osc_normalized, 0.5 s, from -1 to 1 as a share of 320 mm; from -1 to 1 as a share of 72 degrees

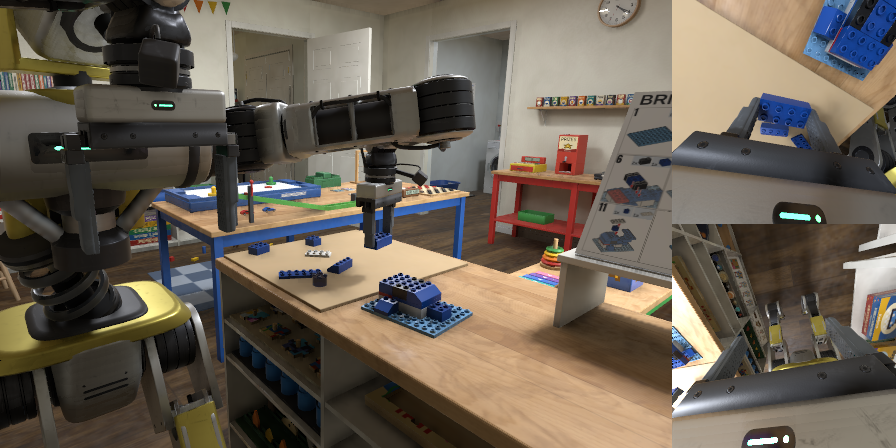R 278 20 1049, 0 0 -100, 0 -100 0, 110. L 29 542 901, 0 1 -100, 25 -97 -1, 62. Base. Camera 676 -103 1144, -75 61 -23, 63 78 1

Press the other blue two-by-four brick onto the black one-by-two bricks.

[0.000, 0.000, 0.000, 0.000, 0.000, 0.000, -1.00, 0.359, -0.137, 0.002, -0.001, -0.002, -0.093, 0.05, 0.000, 0.000, 0.000]
